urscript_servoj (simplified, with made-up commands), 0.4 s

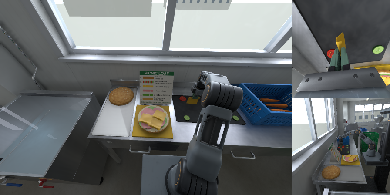R joints 20 41 75 0 62 72, 580 -193 95, 3 -1 -100, -100 4 -3, 5. Torso joints 519. Base. Camera 20 170 648, 70 3 -72, 4 -100 0
servoj([0.3566, 0.7070, 1.3161, 0.0047, 1.0879, 1.2515])
rq_move(242)
set_torso([0.519])
set_base([0.000, 0.000, 0.0000])

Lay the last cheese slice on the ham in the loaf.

servoj([0.1596, 0.5053, 1.5961, -0.0040, 1.0088, 1.5830])
rq_move(238)
set_base([0.000, 0.000, -0.0001])
